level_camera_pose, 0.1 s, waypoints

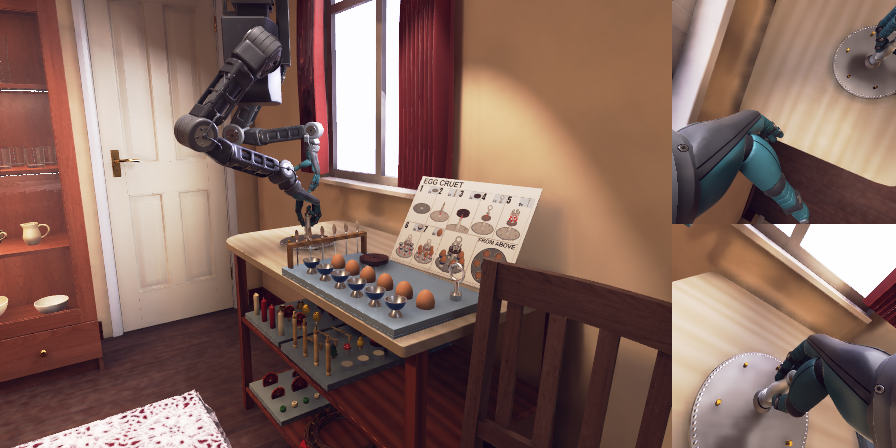R -108 352 1669, 0 100 1, 91 0 41, 16, tips 15 28 124, 24 60 125, 5 58 126, -10 43 56. L -158 233 1973, -70 71 6, -71 -70 0, 96, tips 15 12 123, 21 -106 124, 4 -106 125, -13 -107 122. Base. Camera 436, 0 21 98, 100 1 0
R473588667500600501591500541016t500500500i500500500m500500500r500500500 L461558743430571506429430500096t500500500i500500500m500500500r500500500 B500500500

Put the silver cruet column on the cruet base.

R472588667500600500592500538023t500496500i500504500m500504500r500499500 L460558743430571506429430500096
